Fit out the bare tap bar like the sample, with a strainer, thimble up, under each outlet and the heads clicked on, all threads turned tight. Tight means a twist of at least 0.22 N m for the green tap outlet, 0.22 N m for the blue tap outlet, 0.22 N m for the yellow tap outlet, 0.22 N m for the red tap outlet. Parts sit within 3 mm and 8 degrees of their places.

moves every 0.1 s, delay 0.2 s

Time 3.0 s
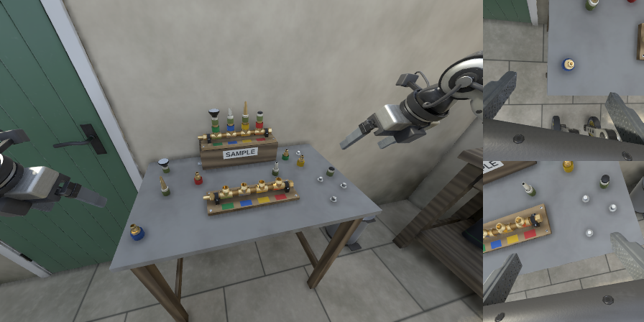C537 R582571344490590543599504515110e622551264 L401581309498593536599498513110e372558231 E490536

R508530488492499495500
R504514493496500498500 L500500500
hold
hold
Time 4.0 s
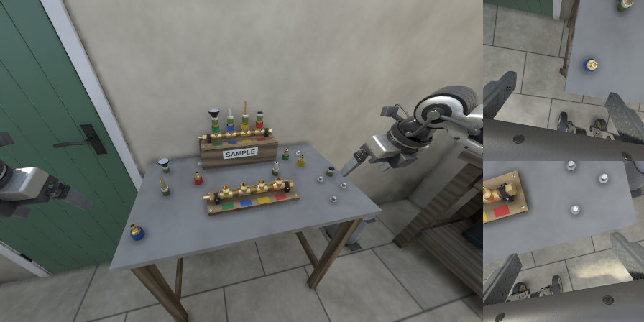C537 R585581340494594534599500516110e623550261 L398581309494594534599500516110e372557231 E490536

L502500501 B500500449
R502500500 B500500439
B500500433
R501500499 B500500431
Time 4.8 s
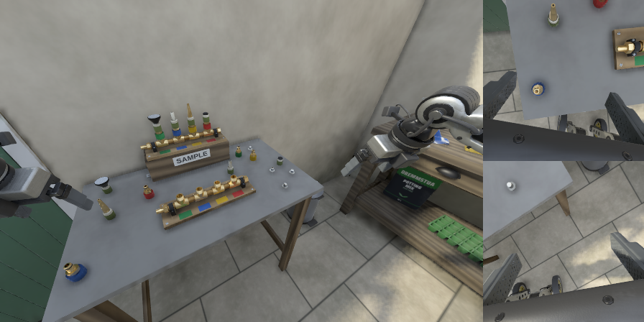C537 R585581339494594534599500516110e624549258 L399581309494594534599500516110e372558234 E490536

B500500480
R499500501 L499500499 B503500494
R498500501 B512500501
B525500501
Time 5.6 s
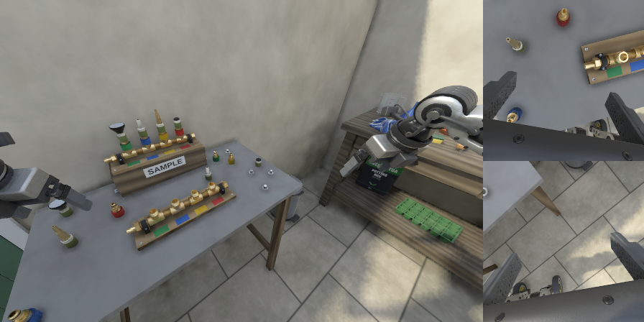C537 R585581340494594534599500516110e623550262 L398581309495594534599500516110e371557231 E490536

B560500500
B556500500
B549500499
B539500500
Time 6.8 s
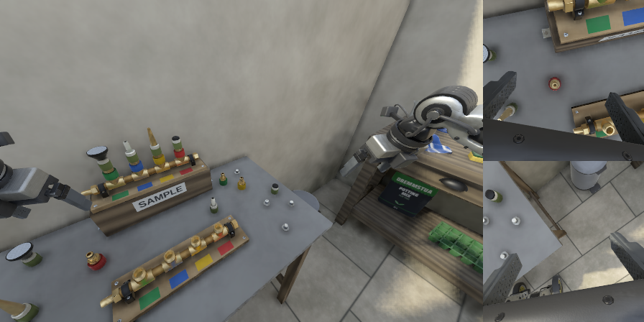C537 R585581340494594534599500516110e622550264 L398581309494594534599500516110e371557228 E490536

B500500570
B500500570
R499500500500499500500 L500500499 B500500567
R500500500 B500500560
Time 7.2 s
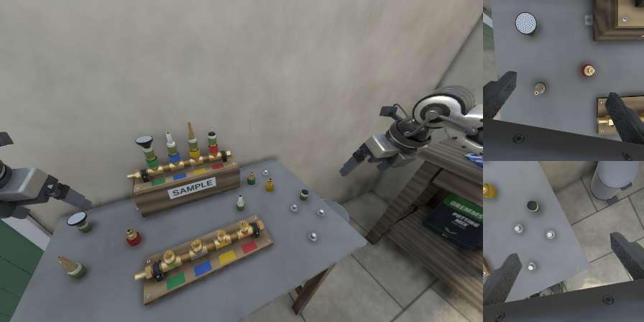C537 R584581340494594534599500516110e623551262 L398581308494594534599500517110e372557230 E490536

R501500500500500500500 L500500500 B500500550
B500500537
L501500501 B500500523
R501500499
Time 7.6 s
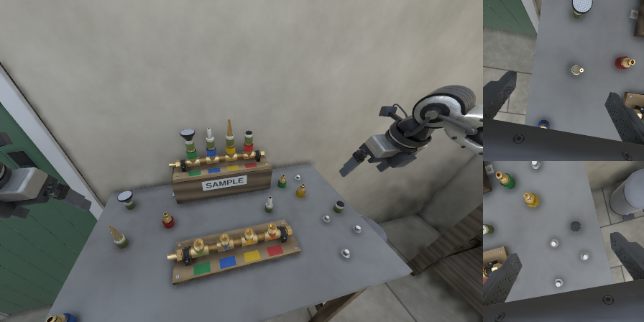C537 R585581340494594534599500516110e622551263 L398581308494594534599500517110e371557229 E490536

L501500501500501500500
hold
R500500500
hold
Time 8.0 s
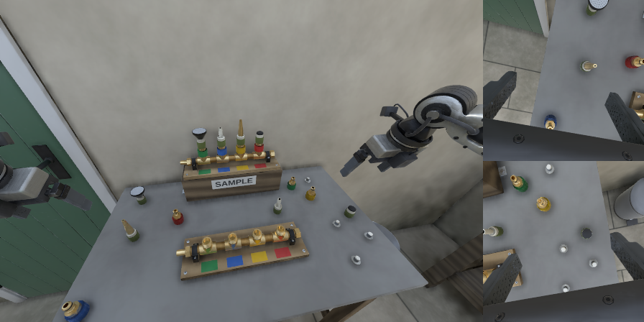C537 R585581340494594534599500516110e623550261 L398581309495594534599500516110e371557231 E490536

hold
E503504
E515520
E531542
E541555
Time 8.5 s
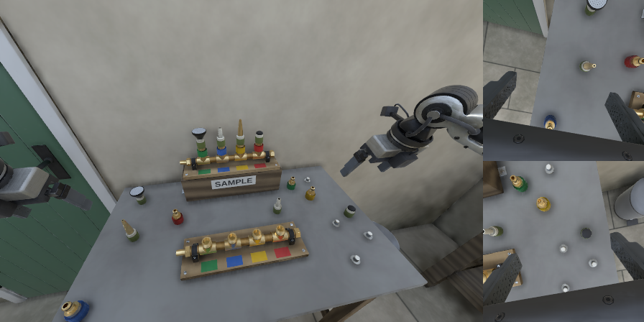C538 R587580338495594534599500515110e623549259 L400580310495594534599500514110e372557233 E491537

E535547
hold
hold
hold
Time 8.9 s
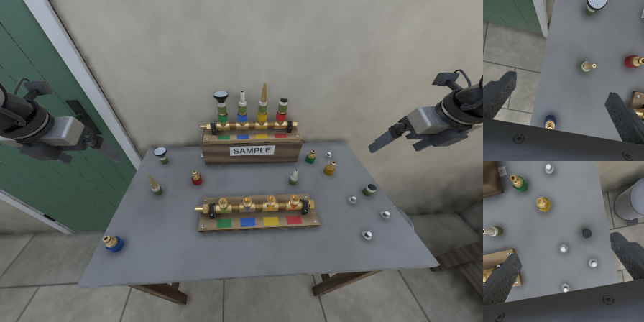C549 R601576326499594534600500501110e627545243 L412576324500594534600500501110e374552251 E499548

hold
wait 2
R501502499500501500460
R504511493500504500460
R506523486499508500460
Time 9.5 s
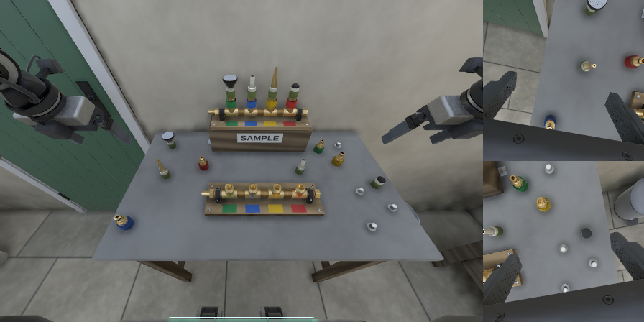C550 R603576324500594534600500499108e627544240 L414575326501594534600500499110e374552253 E500549

R509534480499513500460
R512541476499517500466
R513543473499519501500
R513544473499519501500
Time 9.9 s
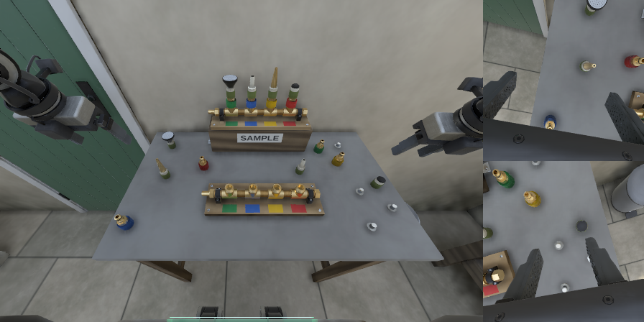C550 R606587318506594533599500484034e628525232 L414575326501594534600500499110e374552254 E500549

R513543474499518500500
R511541475499515500500
R509533480500509500500
R506524485500504500500
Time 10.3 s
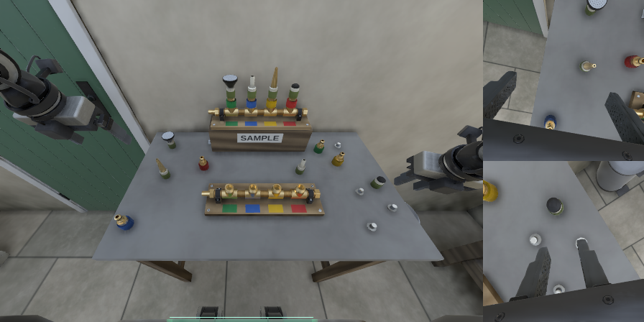C550 R612606306514595529591500458034e627520231 L414575326501594534600500499110e374552253 E500549

R503512492
R501504498
hold
hold
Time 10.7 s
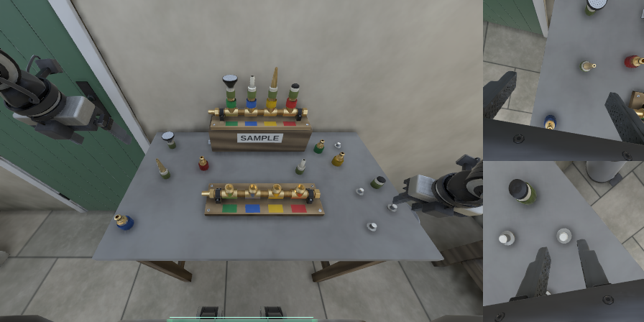C550 R614615301515595528588500452034e627520231 L414575326501594534600500499110e374552253 E500549

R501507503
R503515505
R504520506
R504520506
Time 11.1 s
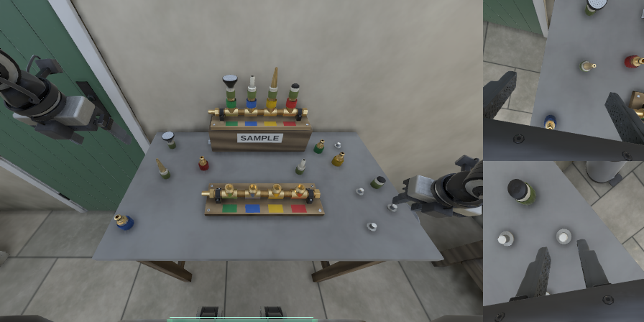C550 R614617302515595528588500452034e628524232 L414576326501594534600500499110e374552254 E500549

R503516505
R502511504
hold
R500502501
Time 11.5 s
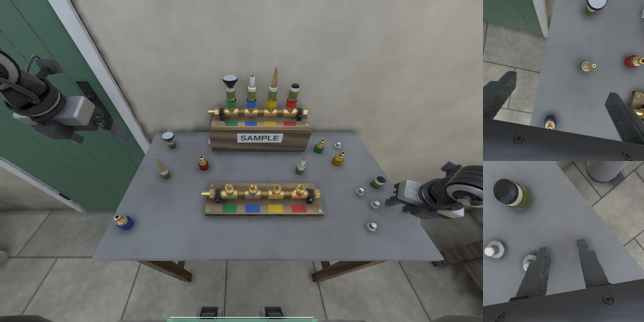C550 R616625304515595528588500452034e628532233 L414575326501594534600500499110e374552253 E500549

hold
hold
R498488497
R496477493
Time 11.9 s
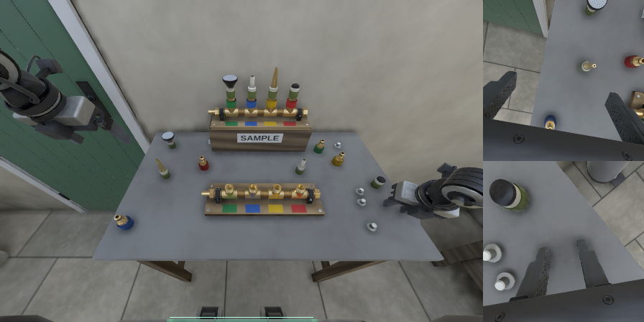C550 R616626304515595528588500452034e628533233 L414575326501594534600500499110e374552253 E500549

R496474492
R496479493
R498488496
R499496499
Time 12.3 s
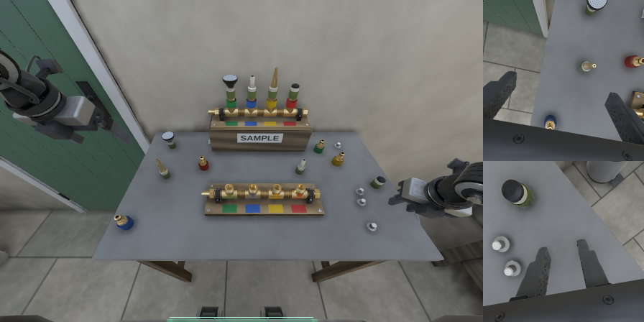C550 R615617302516595528588500452034e628522231 L414576326501594534600500499110e374552254 E500549

hold
hold
R488500503500495500500
R475500506500490500500
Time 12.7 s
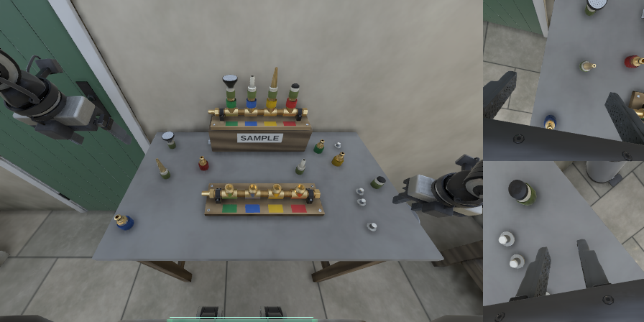C550 R614615301515595528588500452034e627521231 L414575326501594534600500499110e374552253 E500549

R464500508500486501500
R460500509499484501500
R466500508500489500500
R475500506
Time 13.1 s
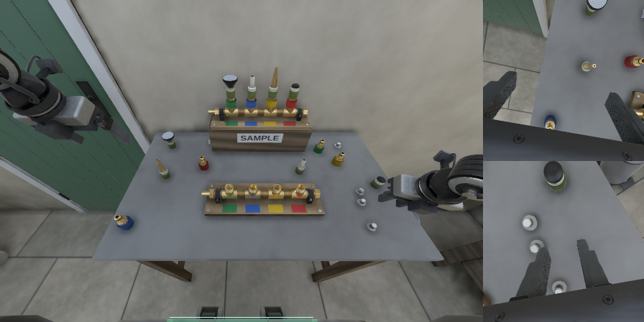C550 R598615305508595530596500472034e628530233 L414575326501594534600500499110e374552254 E500549

R487500503
hold
R500500500
hold
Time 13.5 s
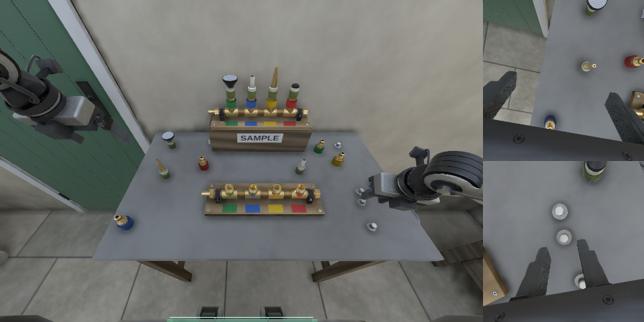C550 R593615306508595530596500473034e628538234 L414575326501594534600500499110e374552254 E500549

R500501500
R501508502
R501516504
R501520506
R502520506
R502516505
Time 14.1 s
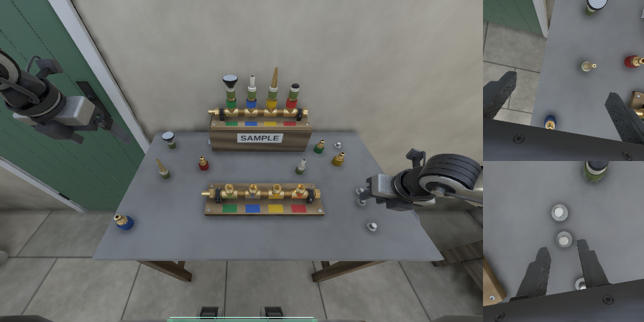C550 R594620308508595530596500473034e628544235 L414575326501594534600500499110e374552253 E500549

R501511504
R500505502
hold
R500500500
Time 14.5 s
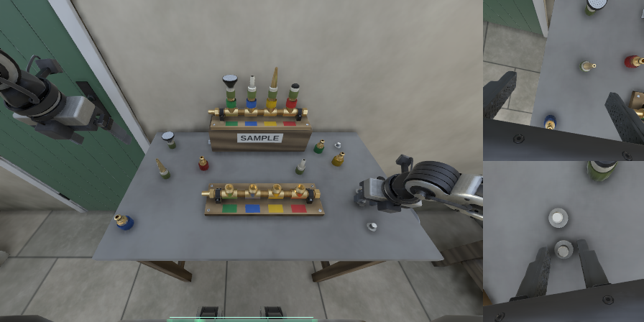C550 R594625309508595530596500473034e627549235 L414575326501594534600500499110e374552253 E500549

hold
R500500500500500500476
hold
hold
hold
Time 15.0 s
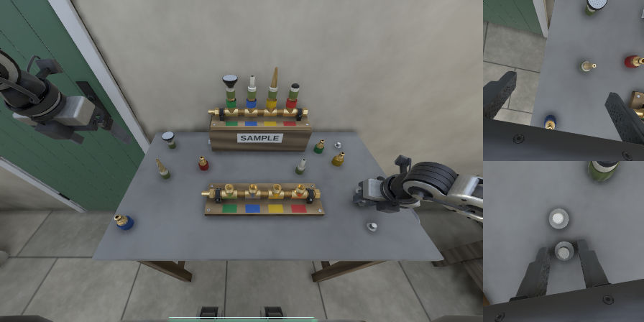C550 R594625309508595530596500473019e627549235 L414575326501594534600500499110e374552253 E500549

R500498500
R498488500
R495476500
R484469499500499500500
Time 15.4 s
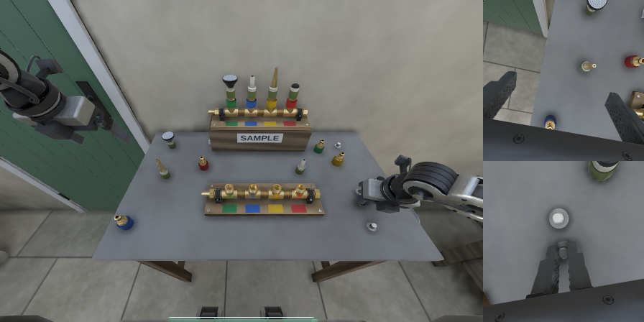C550 R594623309508595530596500473012e627548235 L414575326501594534600500499110e374552253 E500549

R473468497499497500500
R462472497499495500500
R456479496500494500500
R453484496500494500500
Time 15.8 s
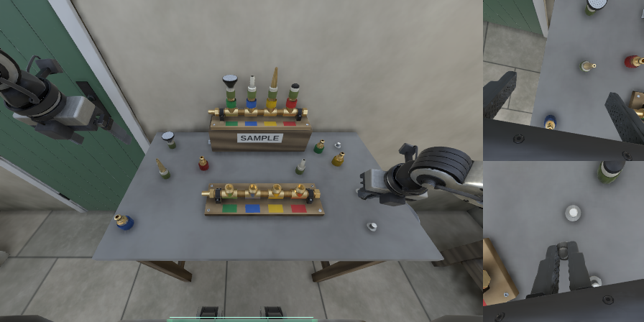C550 R583610308507595530597500477012e627550238 L414575326501594534600500499110e374552254 E500549

R452486496500494500500
R451487496500493500500
R452488496500493500500
R454489498500495500500e471521540
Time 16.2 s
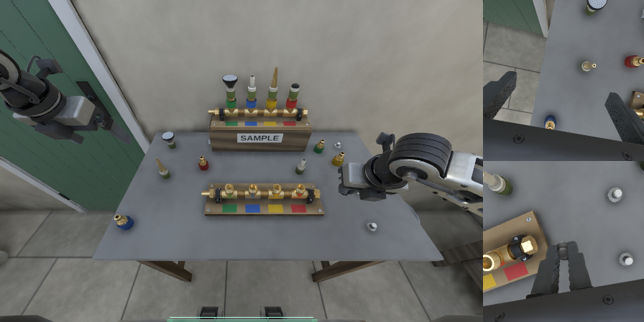C550 R562604307504595531599500487012e618566250 L414575326500594534600500499110e374552254 E500549

R457493500500496500500e475507541
R468500502e483499531
R481506504e490497518
R492506504e496497508
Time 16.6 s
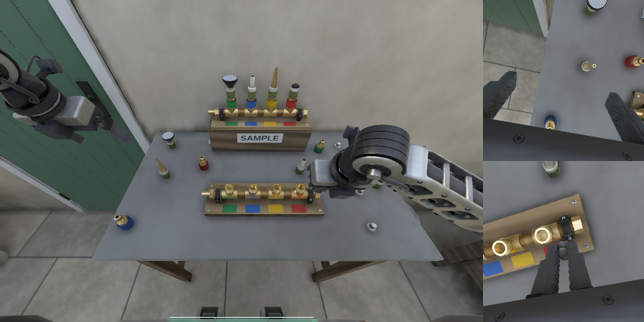C550 R545601306503595531600500493012e608571266 L414576326500594534600500499110e374552253 E500549

hold
hold
hold
hold
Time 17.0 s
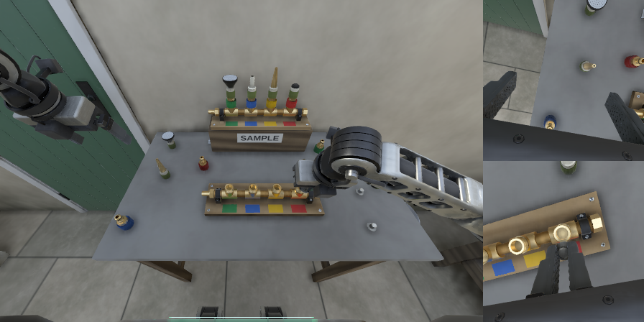C550 R542602308502595531600500493012e607571268 L414575326501594534600500499110e374552254 E500549

R500503506
R501506512
R501507513501499500500
R500506509
R500506504501500500500
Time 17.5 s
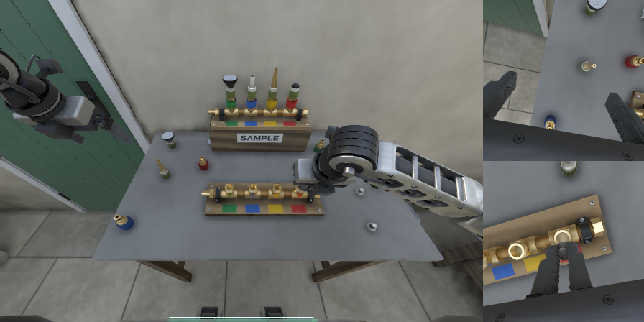C550 R543604311502595532600500494012e606571268 L414575326501594534600500499110e374552253 E500549

R500507501
R500507500
R500505500
R500503500
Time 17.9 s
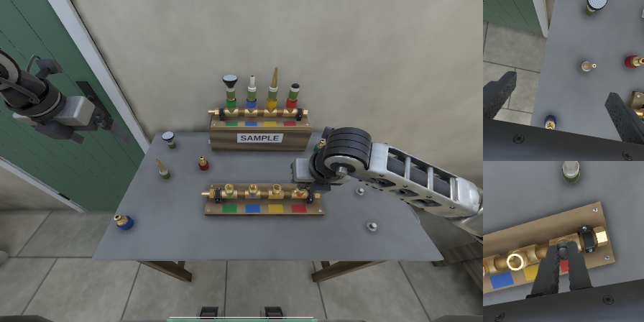C550 R543607313502595533600500494012e606572267 L414575326501594534600500499110e374552254 E500549

hold
hold
R500501500500500500522
hold
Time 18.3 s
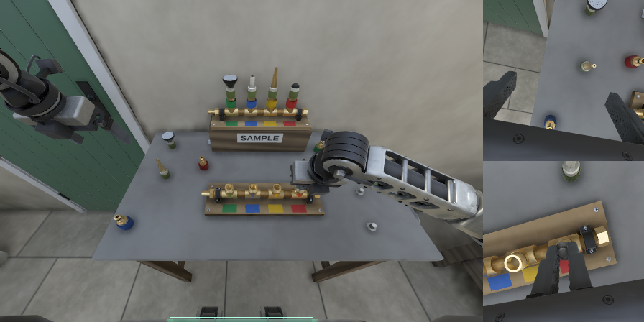C550 R543608313502595533600500494012e606572267 L414575326501594534600500499110e374552254 E500549

hold
hold
R503494500
R507484501
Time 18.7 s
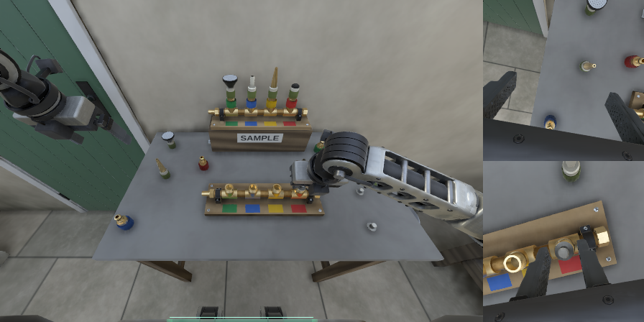C550 R543608313502595533600500494034e606572267 L414575326501594534600500499110e374552253 E500549

R515481509
R525488522
R533497531500501500500
R536503535501501500500
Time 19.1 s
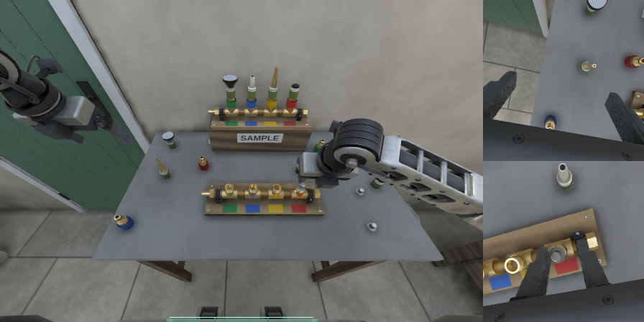C550 R551602319502595533600500493034e610567266 L414575326501594534600500499110e374552254 E500549

R535505536501501500500
R535506536501501500500
R535506536502501500500
R535507535502501500500
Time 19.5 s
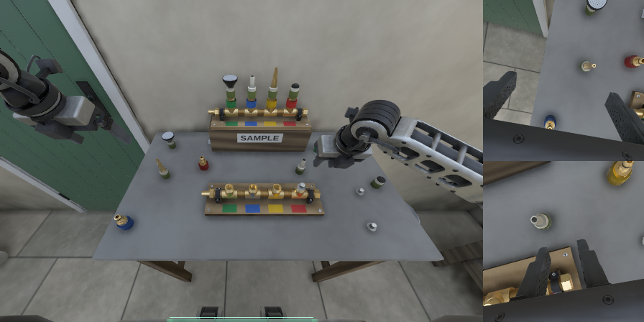C550 R565604332502594533600500492034e614563264 L414575326501594534600500499110e374552253 E500549

R534507535
R534507536501501499500
R534506536502501499500
R535506536502501500500
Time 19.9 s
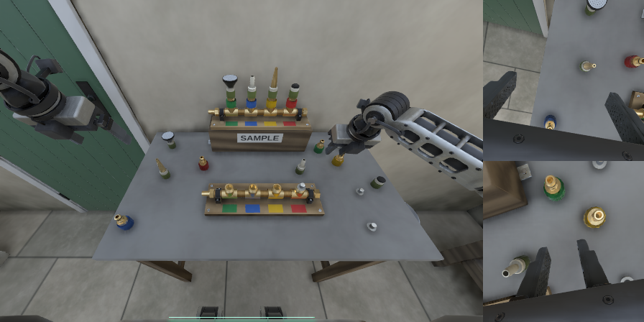C550 R582607350503594535600500490034e613563266 L414575326501594534600500499110e374552253 E500549

R533508535
R531511534501501500500
R525513529501501499500
R516514521
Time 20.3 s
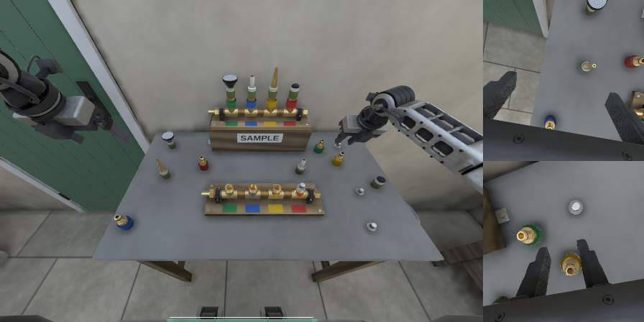C550 R597611364503593536599501489034e608563273 L414575326500594534600500499110e374552253 E500549

R507512512
R502506505
hold
hold
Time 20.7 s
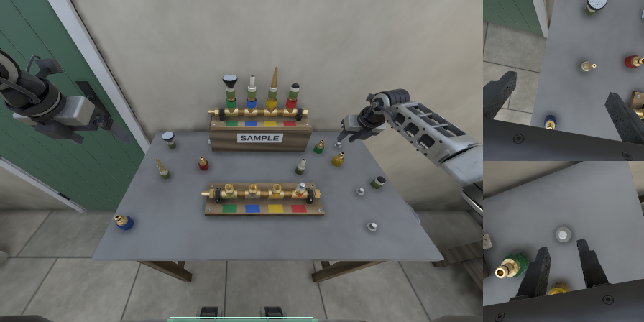C550 R600615369504593536599500489034e604563277 L414575326500594534600500499110e374552253 E500549

hold
R500508503
R500516507
R500520509
R500519509
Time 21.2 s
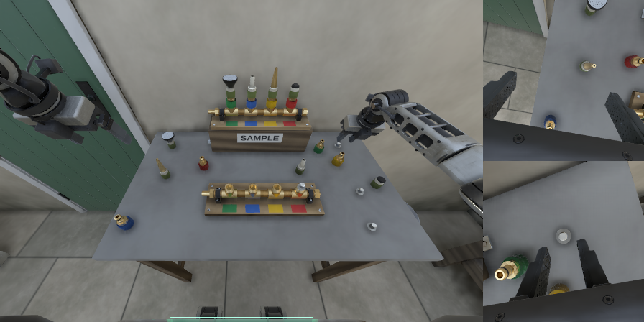C550 R600618370504593536599500489034e602564278 L414575326501594534600500499110e374552254 E500549

R501515507
R501510505
R500505502
R500502501
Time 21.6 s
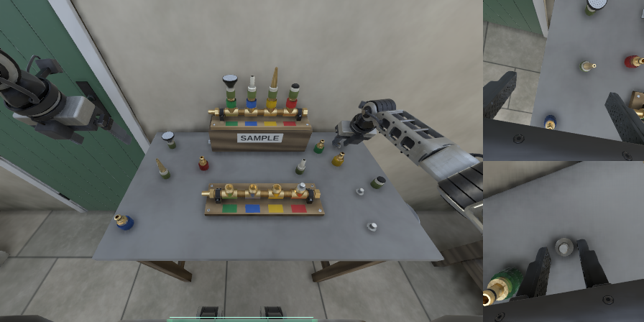C550 R600625373504593536599500489034e597565282 L414575326501594534600500499110e374552253 E500549

hold
hold
R500500500500500500476
hold
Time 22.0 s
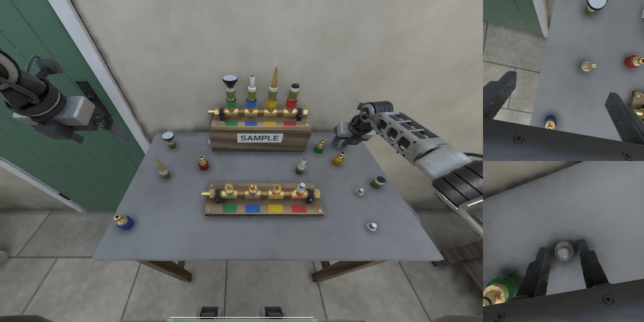C550 R600626374504593536599500489034e597565282 L414575326501594534600500499110e374552253 E500549

hold
hold
R499498499
R498487498
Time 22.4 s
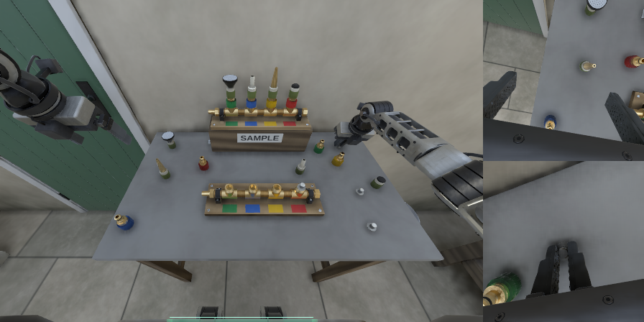C550 R600626374504593536599500489012e597565282 L414575326501594534600500499110e374552253 E500549

R495475495
R486468486500499500500
R476469477500498500500
R469476469500497500500
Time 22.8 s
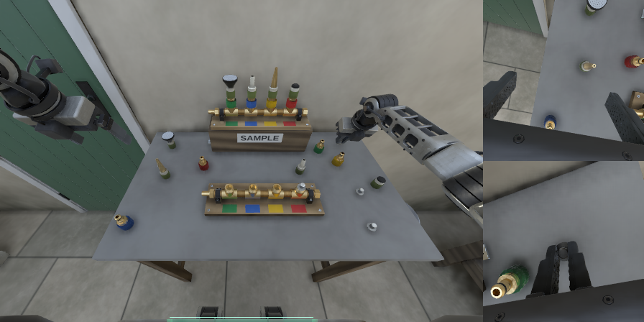C550 R597616371504593537599500490012e602564279 L414576326501594534600500499110e374552253 E500549

R465484465500497500500
R463490464499497500500
R462491464499496501500
R462491463500496501500
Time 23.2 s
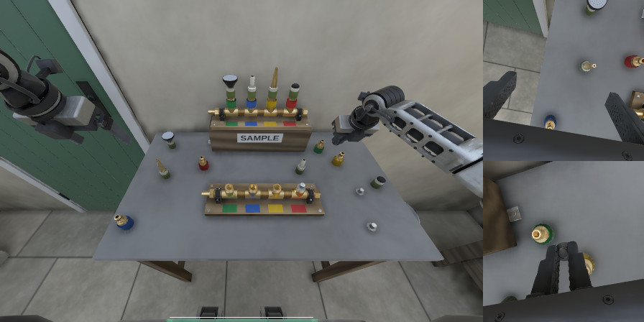C550 R582608357503593537600499494012e609563270 L414575326501594534600500499110e374552254 E500549

R463491462500496500500
R462491463499495500500
R462491464499495501500
R462491464499496501500
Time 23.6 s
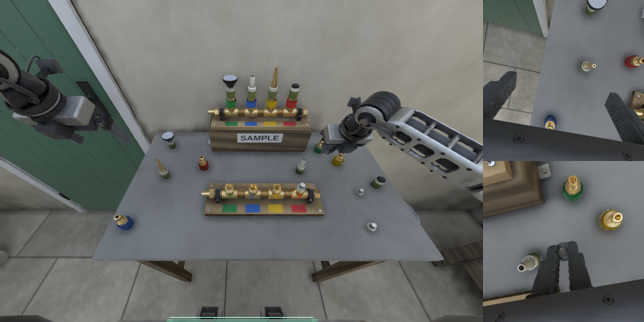C550 R566604341500593538600499500012e612563266 L414575326501594534600500499110e374552254 E500549

R462491463499496500500
R461491463499496500500
R462490464500496500500
R462490464500496500500
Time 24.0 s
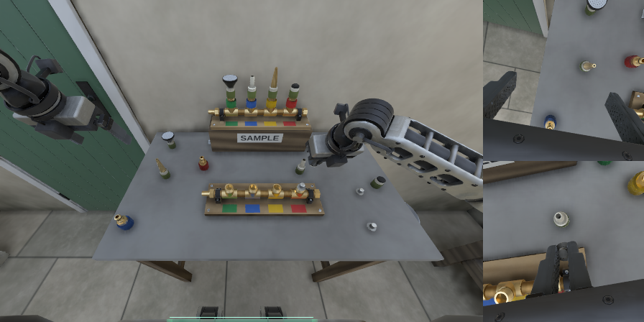C550 R547599323498593537600500507012e610566267 L414575326501594534600500499110e374552254 E500549

R462492464499496500500
R462498468499497501500e479503521
R464506475500497501500e481495523
R476514488500498500500e486498515
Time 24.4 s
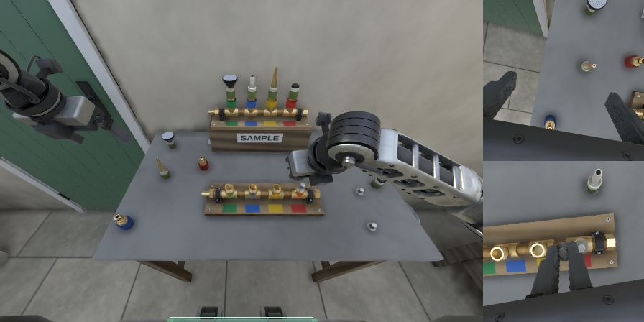C550 R531597309495593537599500512012e602569275 L414576326501594534600500499110e374552254 E500549

R488517500
R496512504
R499504502
hold
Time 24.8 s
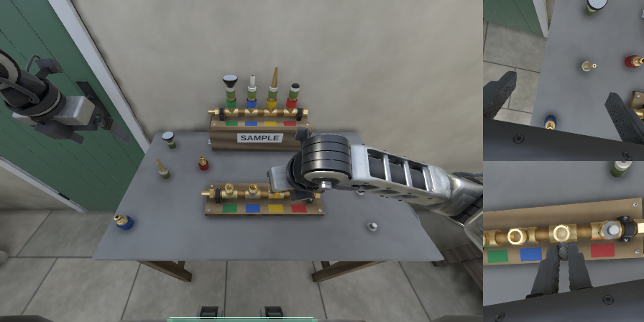C550 R526602308495593537599500513012e598570279 L414575326500594534600500499110e374552254 E500549

hold
R499503507
R498505513
R498506513
R498506509
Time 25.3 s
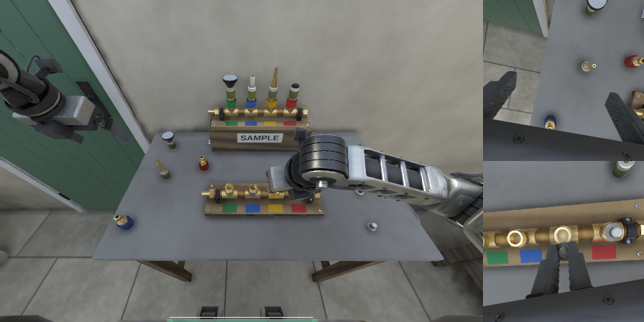C550 R526603310495593537599500513012e597570279 L414575326501594534600500499110e374552254 E500549

R499507505
R500507501
R500506500
R500505500
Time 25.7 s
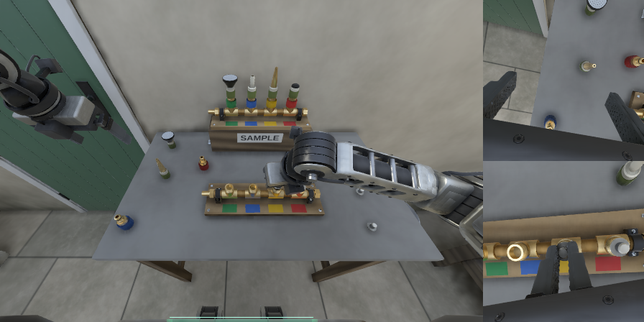C550 R525606313495593537599500513012e597571279 L414575326501594534600500499110e374552254 E500549

R500503500
hold
hold
R500500500500500500522
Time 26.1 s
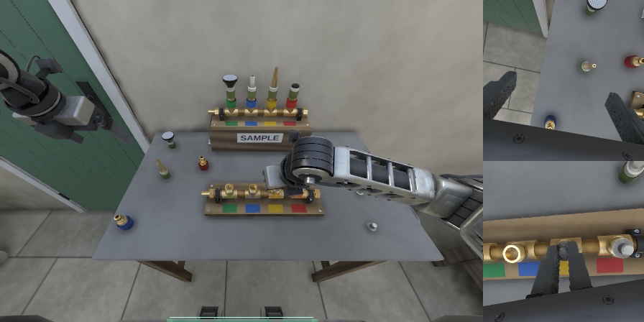C550 R525608313495593537599500513012e597571278 L414575326501594534600500499110e374552254 E500549

hold
hold
hold
R504494498
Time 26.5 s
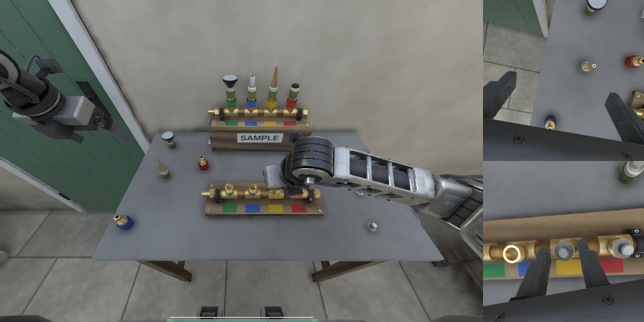C550 R525608313495593537599500514034e597571278 L414575326501594534600500499110e374552254 E500549

R510484494
R523480492500502500500
R539484494499504500500
R550491497499507500500
